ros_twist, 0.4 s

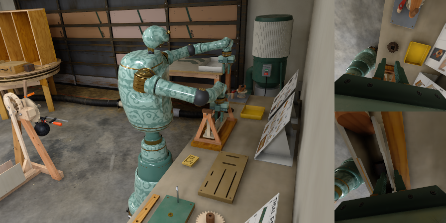R 448 0 112, 0 0 -100, 96 -28 0, 22. L 500 410 305, 0 0 -100, 96 -28 0, 24. Base. Camera 438 -1552 872, -19 89 -41, 98 17 -7

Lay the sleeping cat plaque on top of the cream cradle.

right_twist: {linear: {x: -0.011, y: -0.018, z: 0.092}, angular: {x: 0.00, y: 0.00, z: -0.01}}
right_gripper: {position: 0.022}
left_twist: {linear: {x: 0.000, y: 0.000, z: 0.000}, angular: {x: 0.00, y: 0.00, z: 0.00}}
left_gripper: {position: 0.024}
cmd_vel: {linear: {x: 0.000, y: 0.000}, angular: {z: 0.000}}
